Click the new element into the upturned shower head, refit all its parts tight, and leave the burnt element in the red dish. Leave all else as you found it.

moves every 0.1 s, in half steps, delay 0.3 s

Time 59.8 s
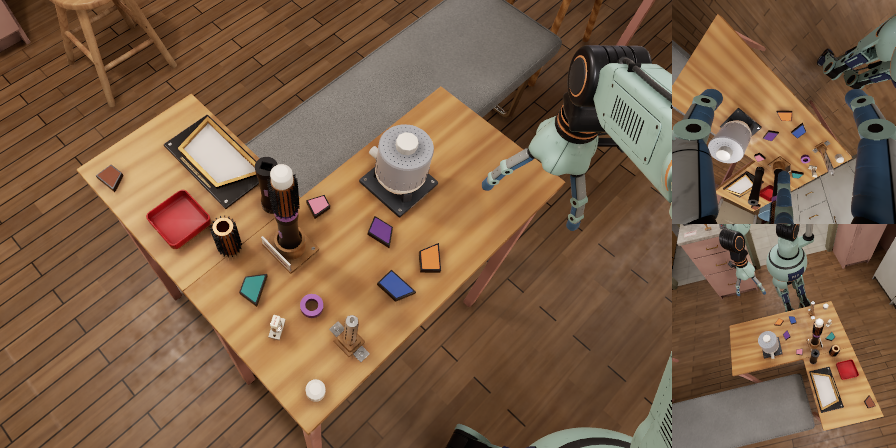C563 R586695372500600500452500412142t500418647i571541647m429541647e588601292

hold
B500498500
B501492500
B502484500
B503477500
B504472500
B504469500
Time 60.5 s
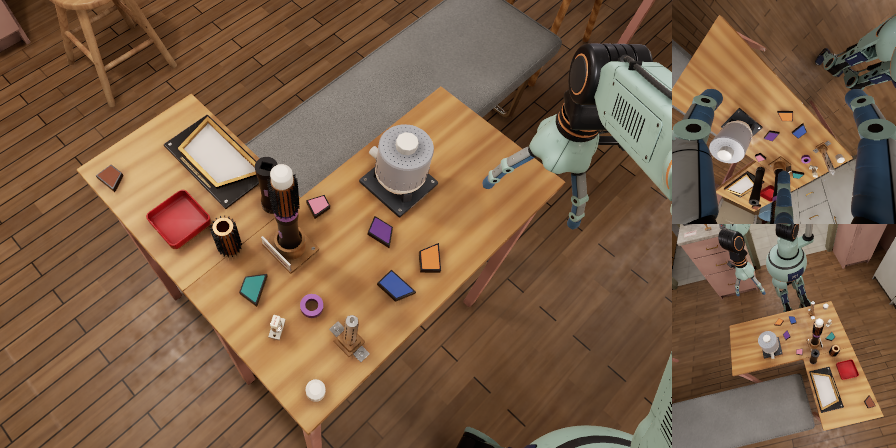C563 R587695376501600500452501412142t500418647i571541647m429541647e589601295

B504469500
B504470500
B503474499
B502479499
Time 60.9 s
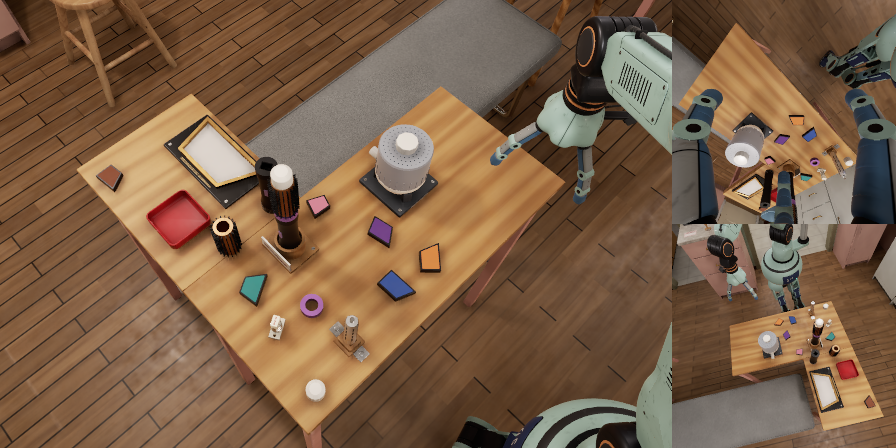C563 R592695389500600500452500412142t500418647i571541647m429541647e594601307

B502486500
hold
hold
hold
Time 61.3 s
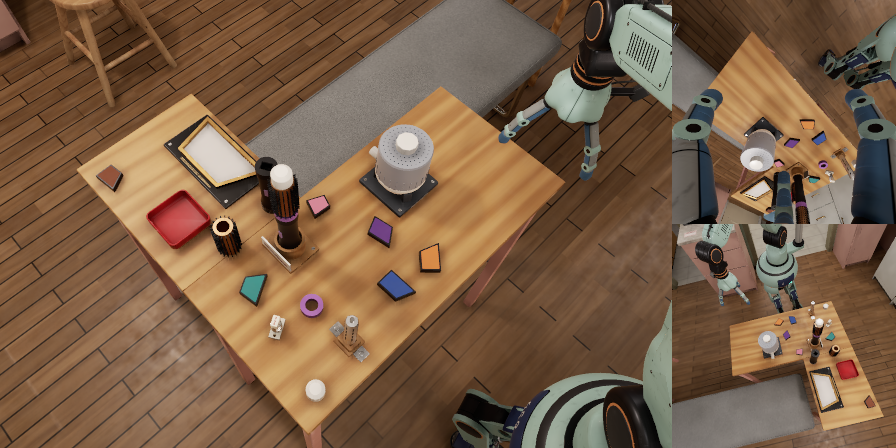C563 R596695397500600500452500412142t500418647i571541647m429541647e598601316

hold
hold
hold
hold
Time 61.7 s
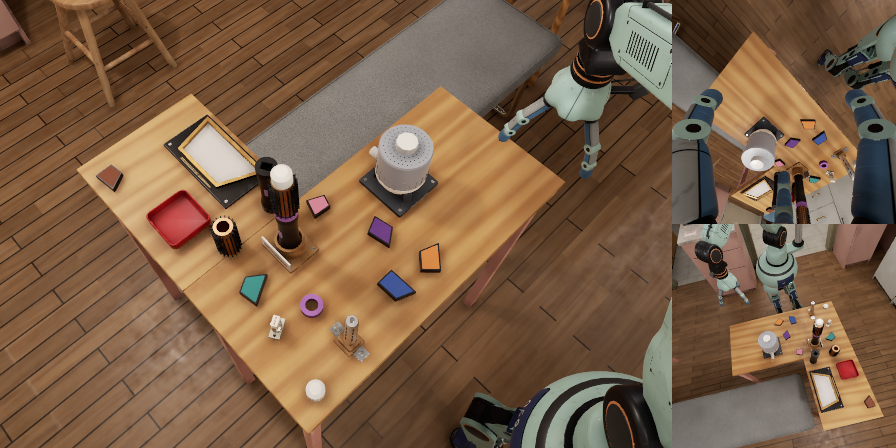C563 R595695396500600500452500412142t500418647i571541647m429541647e598601316

hold
hold
R485500506500514500500t500504500i496498500m504498500
R466500511500530500500t500512500i490494500m510494500
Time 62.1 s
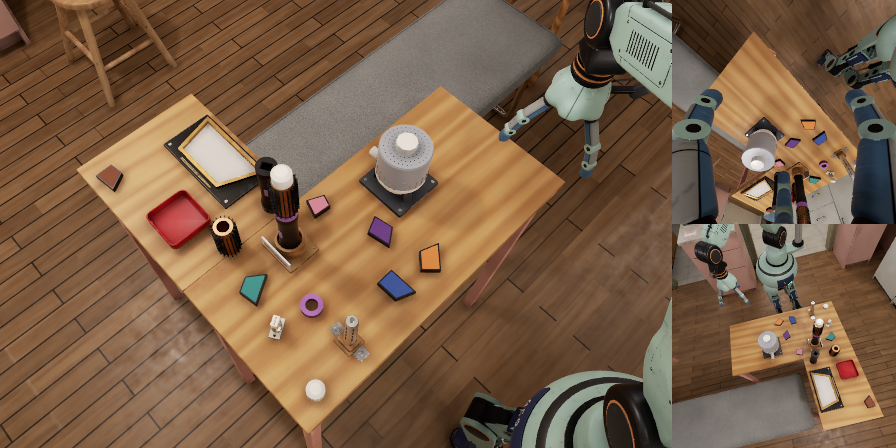C563 R595695396500600500452500412142t500418647i571541647m429541647e598601316

R451502518500552500500i490494500m510494500
R443504522500572500500t500510499i491495499m509495499
R442506523499588502500t500506500i491495500m509495500
R441508520499598502500t500505500i490495500m510495500
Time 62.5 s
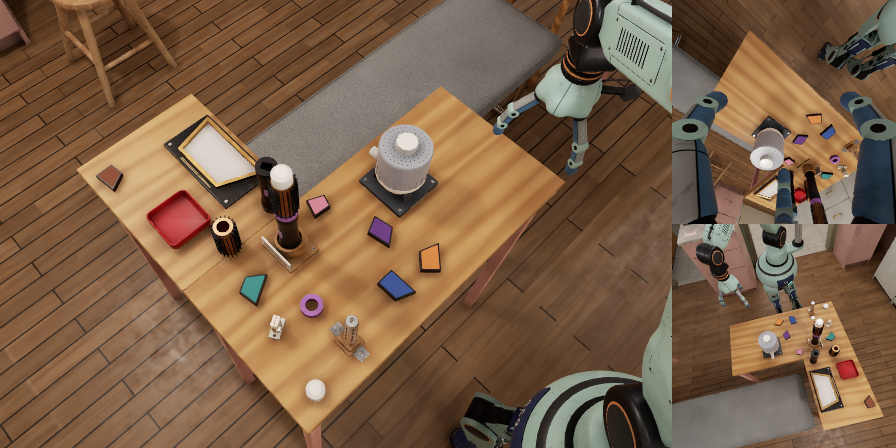C563 R589695399501600500433501425127t500428647i562536647m438536647e596602318

R441508520500602500500t500505500i490494500m510494500
R440508522500602500500t500507500i490494500m510494500
R442510523500602500500t500508500i490494500m510494500
R443512522500602500500t500508500i490494500m510494500
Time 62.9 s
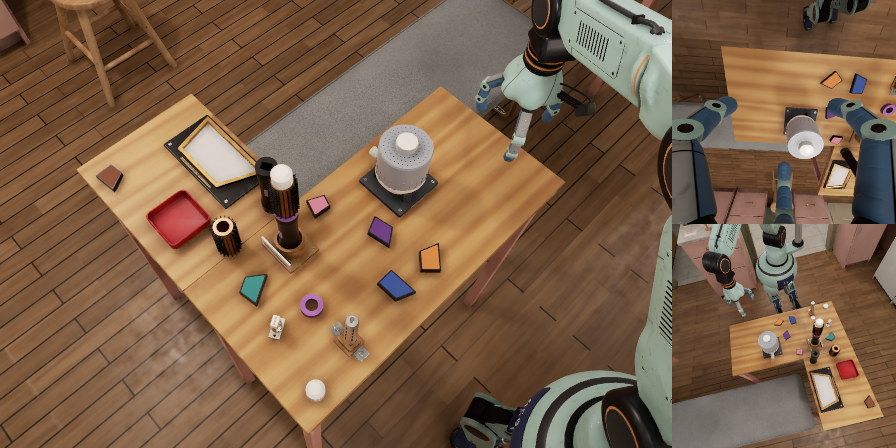C563 R576697403501600500401501487105t500436647i551530647m449530647e591606324

R443514522502602501500t500508500i490494500m510494500
R441516520502602501500t500508500i490494500m510494500
R444520520500600503500t500509500i491495500m509495500
R446522521499602502500t500511500i495497500m505497500
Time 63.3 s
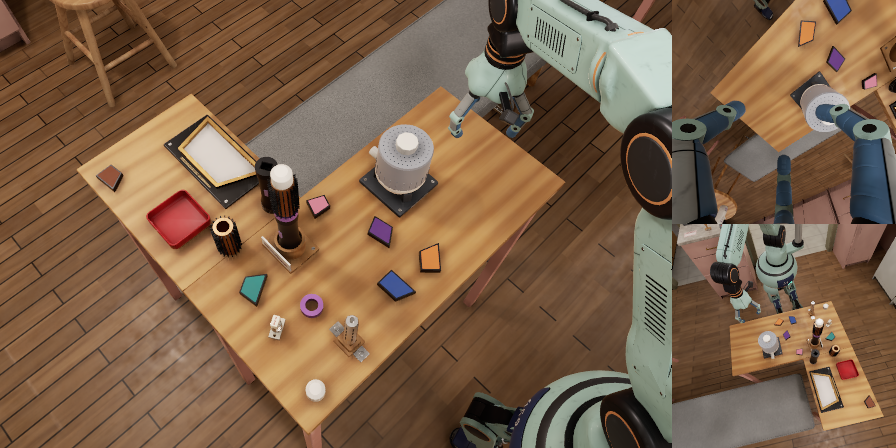C563 R562699409501600500426501567077t500447647i538522647m462522647e586611329

R446526521500602500500t500512500i496498500m504498500
R447530520502600501500t500508500i499499500m501499500
R451536518502600501500t500507498i488493496m512493496
R458540515500594500500t500504500i499500500m501500500
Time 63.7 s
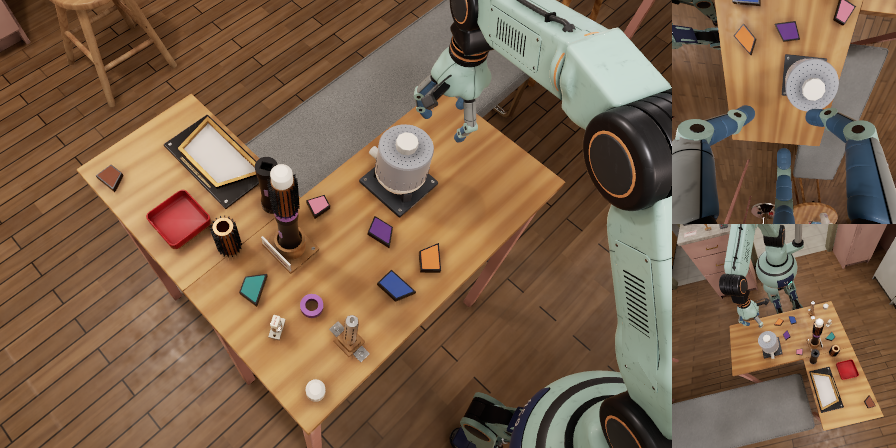C563 R551704412500600499484501599060t500458647i531518647m469518647e580617335

R465548513500578500500t500509498i490494497m510494497
R473552509502558501500t500501501i505503502m495503502
R484544505502532501500
R494532501500512500500
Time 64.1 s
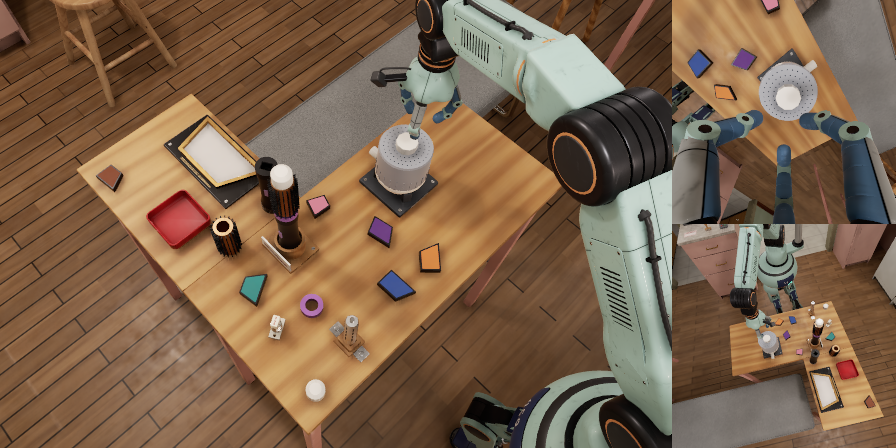C563 R541713416500600499550500587045t500466646i525515646m475515646e575625341

R500518500i503502500m497502500
hold
hold
hold
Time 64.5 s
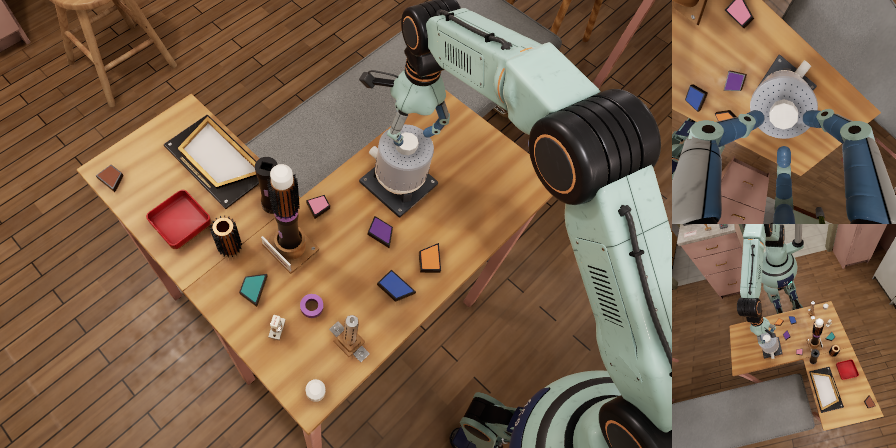C563 R539720416500600500563500578052t500466647i530517647m471517647e573628343

R500510500
R500522500
R500530500
R500532500
R500530500
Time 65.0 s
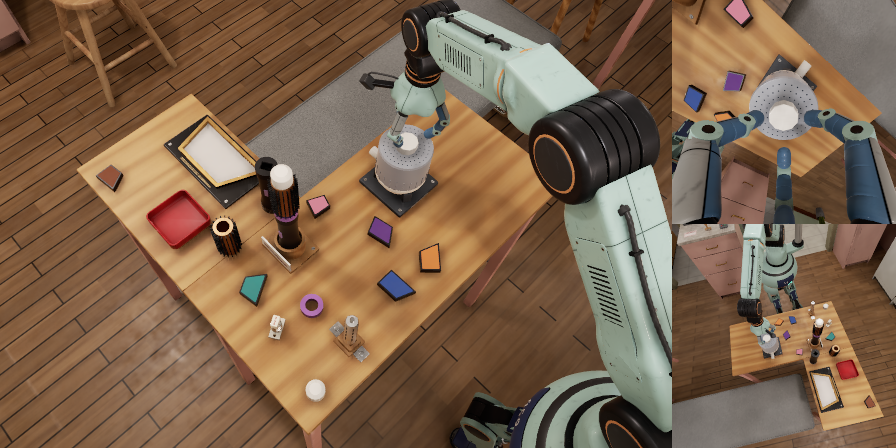C563 R539722416500600500562500578053t500466647i530517646m470517646e573629344

R501528498
R500518500
R500510500
hold
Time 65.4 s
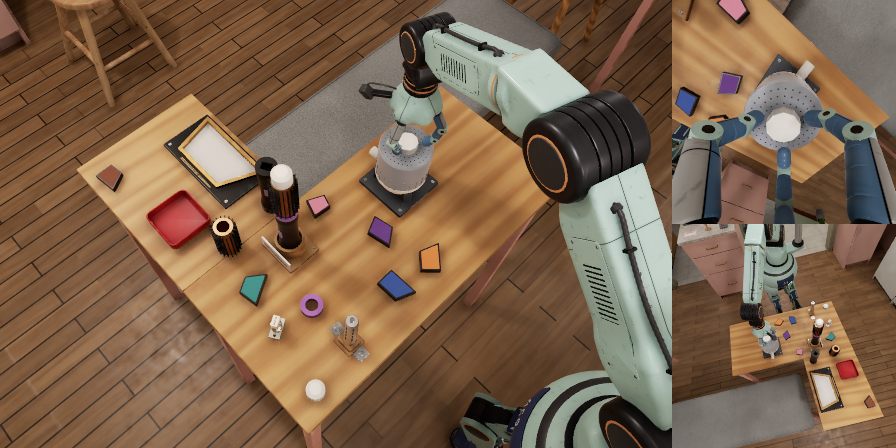C563 R539728416500600500562500578053t500466647i530517646m470517646e572631345

hold
hold
Rt500505500i496498500m504497500
hold
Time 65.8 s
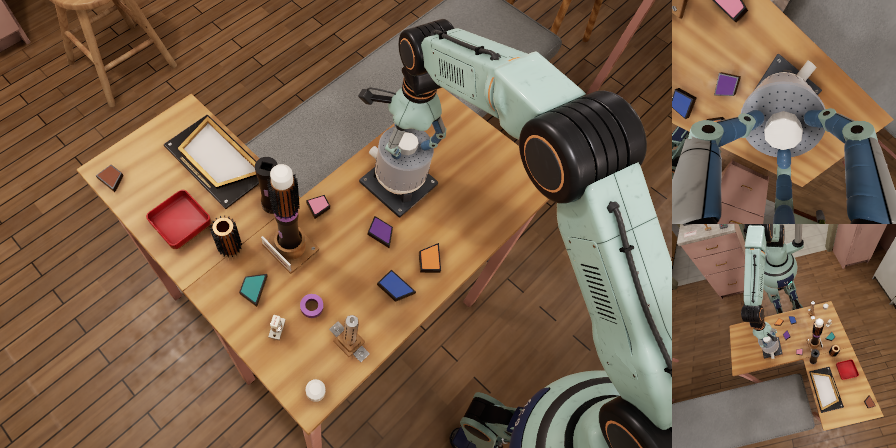C563 R539730416500600500562500578053t500466647i530517646m470517646e572632345

Rt500505500i496498500
Rt500505500i496498500m504498500
Rt500505500i496498500m504498500
Rt500500499i496498500m504498500
Rt500499499i496497500m499500500
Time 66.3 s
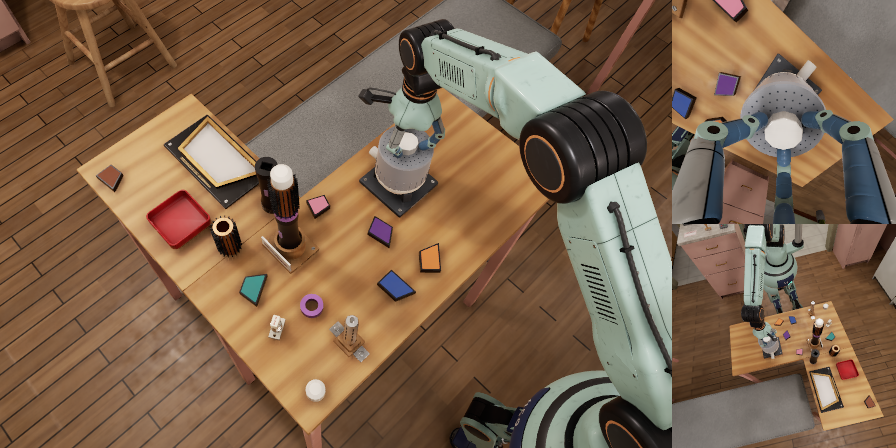C563 R539730416500600500562500578043t500471647i526515646m474515646e572632345

Rt500508497i492495497m508495497
Rt500522492i478487489m523487489
Rt500532485i467481478m535480477
R500500500500484500500t500533483i464479474m536479474
R500500500502454501500t500531483
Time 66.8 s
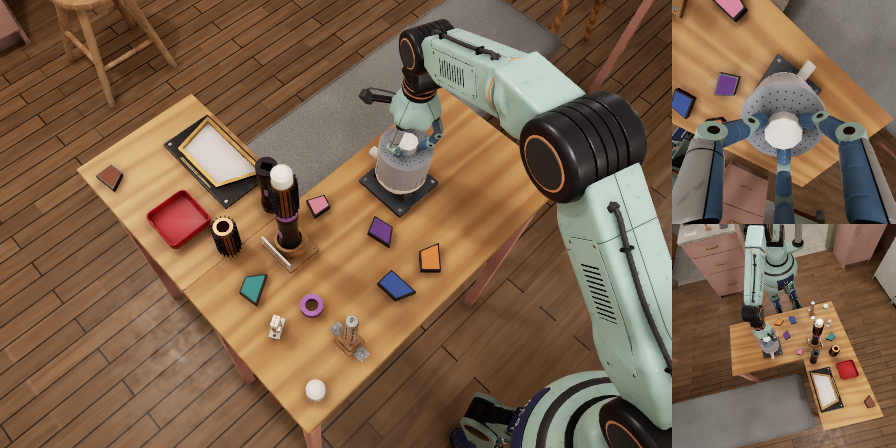C563 R539730416500600500562500578038t500473646i523513646m477513646e572632345

R502500501502424501500i466478475
R503500500500400500500i470475476m538482474
R503500500501386498500m540484474
R503500500502382501500
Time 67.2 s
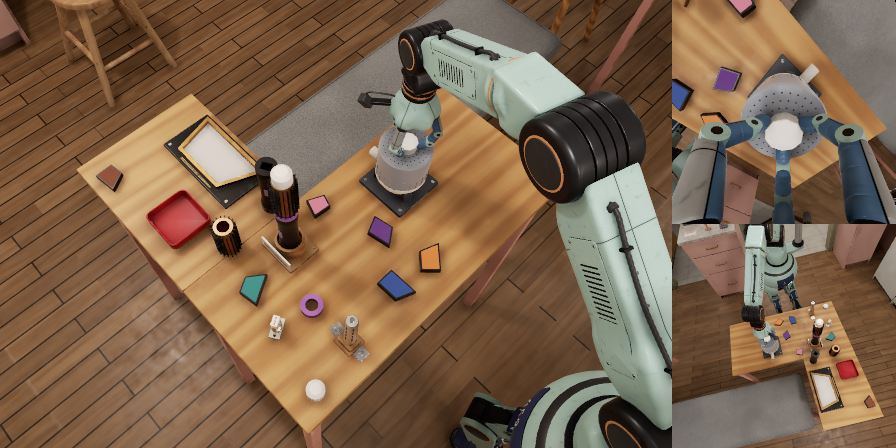C563 R539730416500600500543500590036t500474646i519516646m475511646e572632345

R503500500502382501500
R502500501500382500500
R500500503500384500500i467476475m536479474
R500498500502382501500
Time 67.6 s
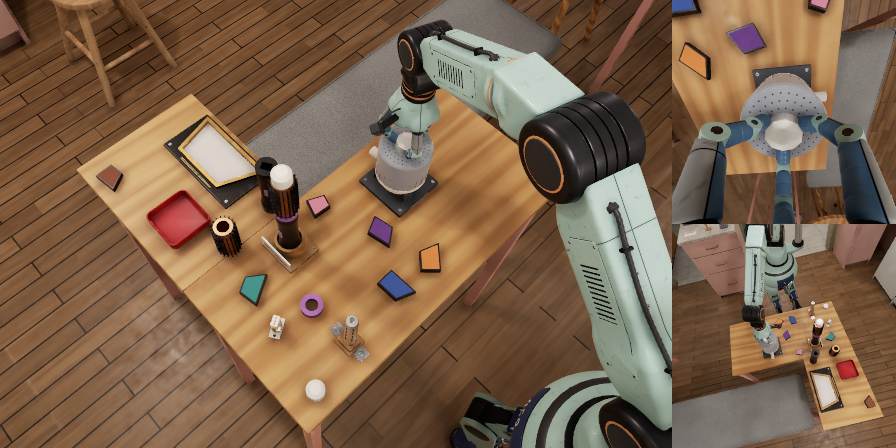C563 R539730416500600500452500588036t500475646i522514646m478514646e572631345

R500498500502384501500
R500500500500384500500
R500500500500384500500
R500500500502384501500
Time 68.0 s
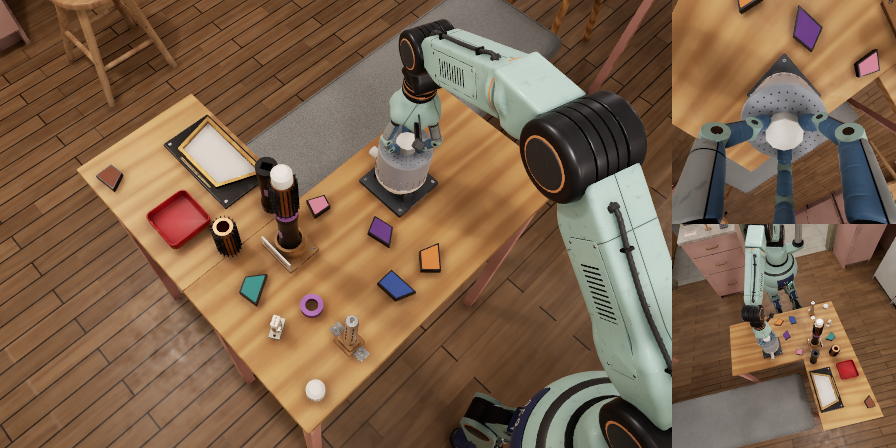C563 R539730416500600500404500529036t500475646i522514646m478514646e572631345

R500500500502386501500
R500500500500386500500
R500500500500382500500
R500500500500384500500
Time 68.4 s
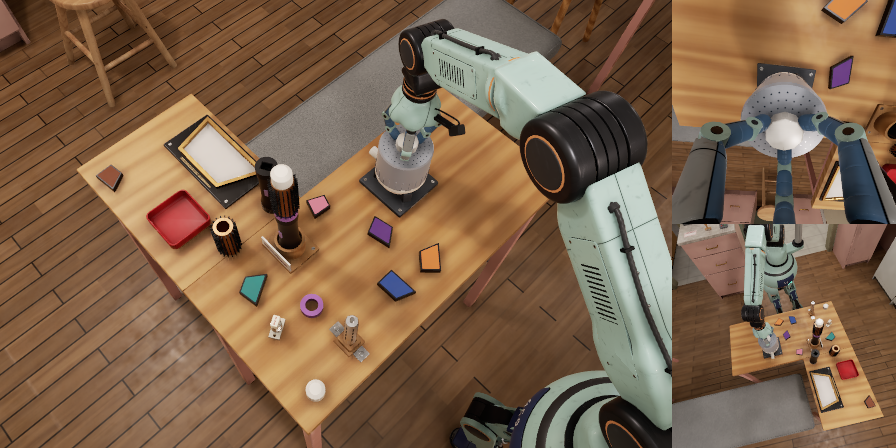C563 R539730416500600500422500437036t500475646i522514646m478514646e572631345

R500500500500396500500
R500500500500416500500
R500500500502446501500
R500500500500476500500
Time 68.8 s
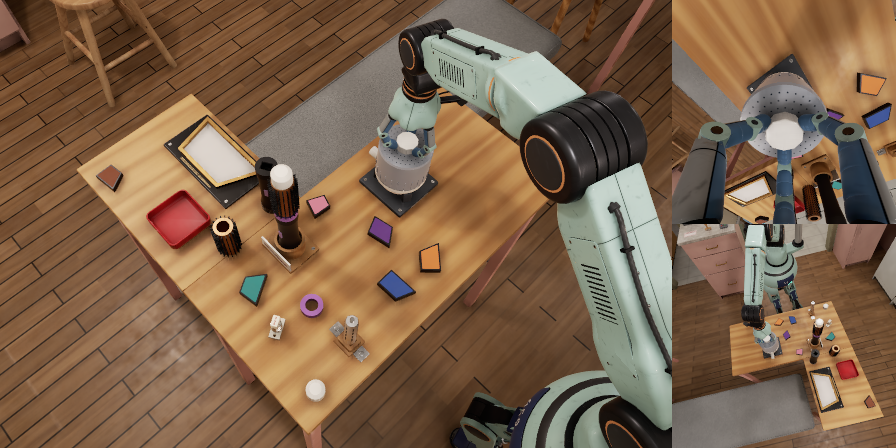C563 R539730416500600500487500401036t500475646i522514646m478514646e572632345

hold
hold
R500500500499502502500t500523489i473481483m529483483
R500500500499504502500t500508497i490493496m511494496
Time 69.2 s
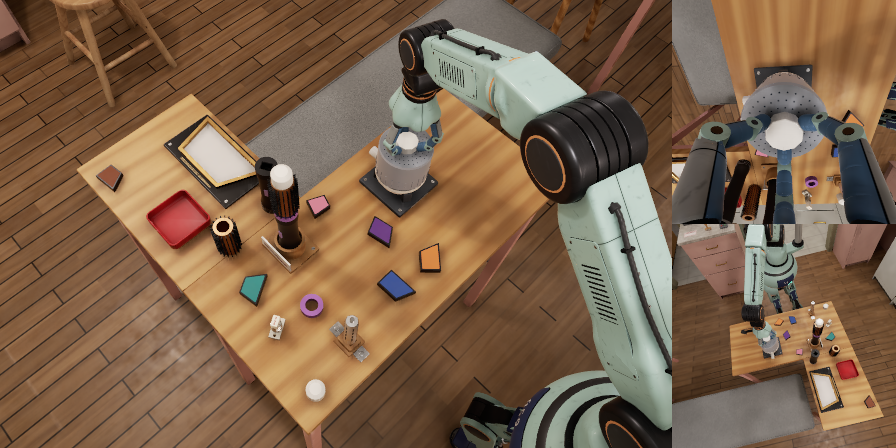C563 R539730416500600500521500402036t500475646i522514646m478514646e572632345

R500500500500506500500t500499500i501500500m499500500
R500500500500510500500t500497500i502502500m497501500
R502500501500534500500t500496500i503503500m496502500
R502500501500562500500t500494500i505503500m494502500
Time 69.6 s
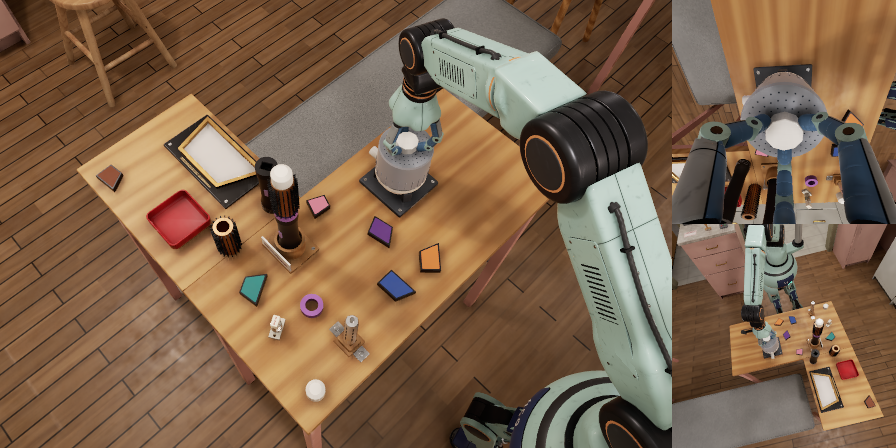C563 R539729416500600500518500402038t500473646i524514646m477515646e572631345

R500500500500588500500
R498500499500606500500i503501500m497501500
R500500500500614500500
R500500500500616500500
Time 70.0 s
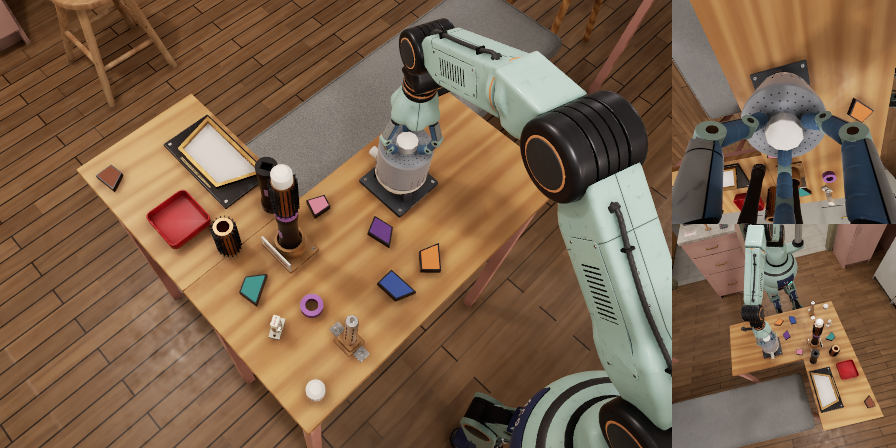C563 R539729417500600500485500401048t500468646i527517646m472516646e572631345

R500500500499614502500
R500500500497614500500
R500502500498614499500
R500502500500614500500
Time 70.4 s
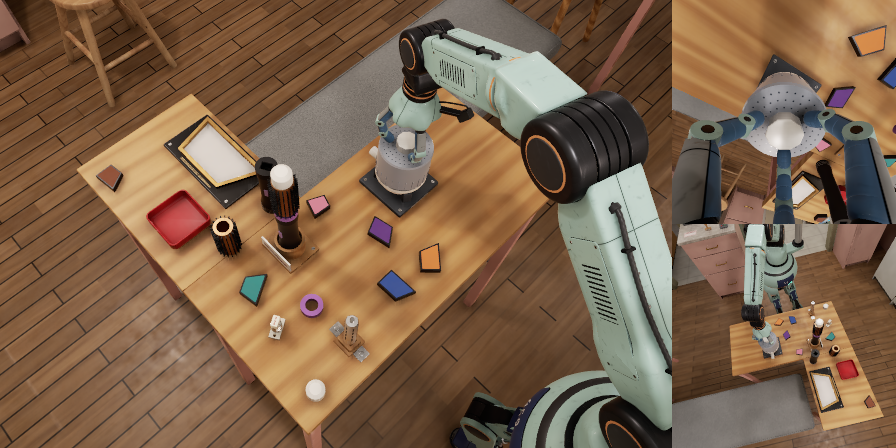C563 R539729416500600501410500456052t500466646i529517646m470517646e572631345

R500500500500614500500
R502500501500614500500
R500500500500614500500
R500500500499614502500
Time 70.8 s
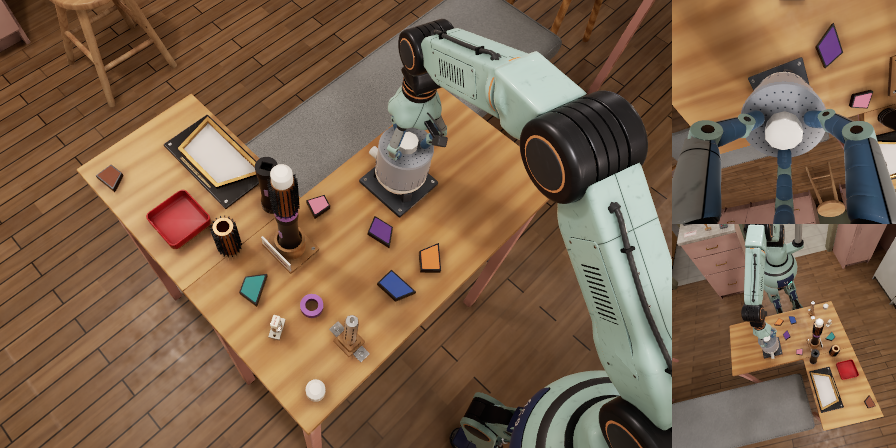C563 R539730416500600501405500530052t500466646i529517646m471517646e572631345

R500500500499614502500
R500500500500616500500
R500500500498616499500
R500500500499616502500
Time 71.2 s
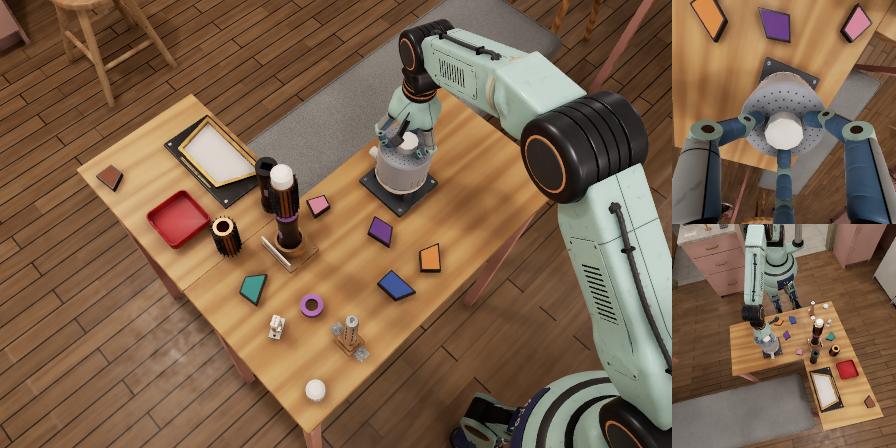C563 R539730416500600500471500596052t500466646i529517646m471517646e572631345

R500500500500614500500
R500500500500610500500
R500502500500594500500
R500500500500570500500
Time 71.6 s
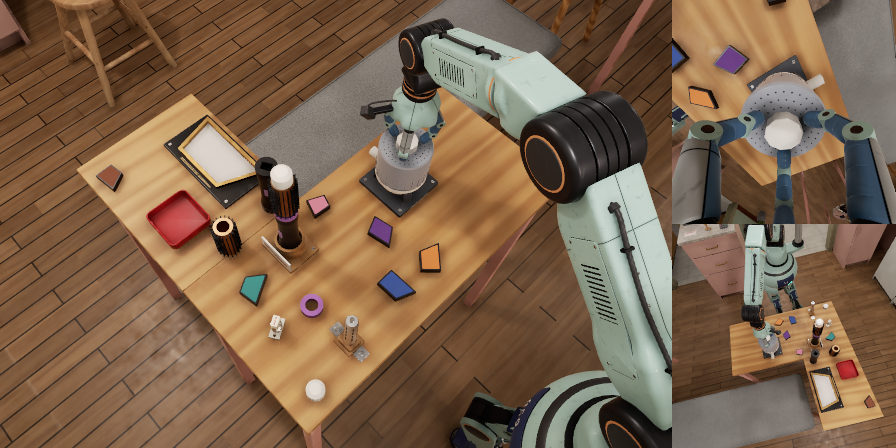C563 R539729416500600500545500589052t500466646i529517646m471517646e572631345

R500500500500538500500
R500500500500512500500
R500500500500502500500
hold
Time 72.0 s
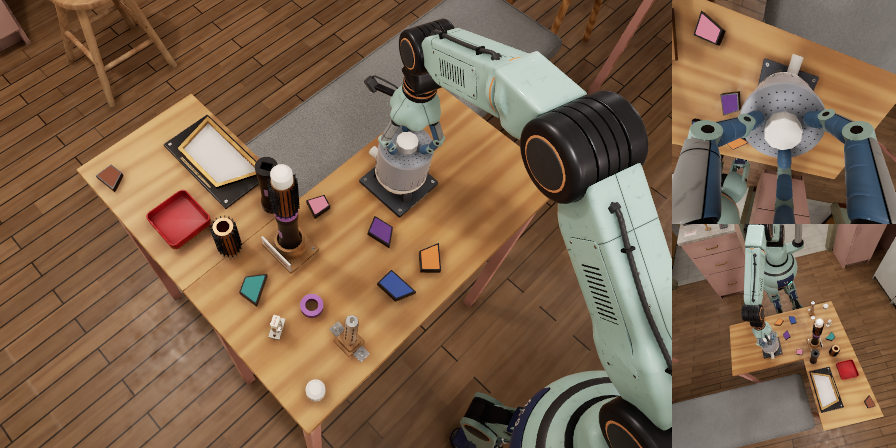C563 R539730416500600500590500545052t500466646i529517646m471517646e572631345

Rt500504500i497498500m503498500
hold
Rt500504500i497498500m504498500
Rt500504500i497498500m503498500
